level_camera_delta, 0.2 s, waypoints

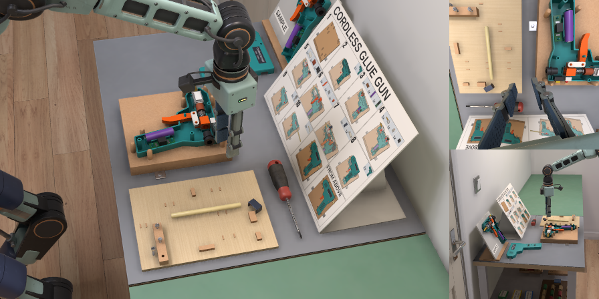R 31 955 906, 0 100 1, -47 -1 88, 35. Base. Camera 1880, 2 73 68, 100 -3 0

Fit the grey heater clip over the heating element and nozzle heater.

R534507449499485499500 B500500500
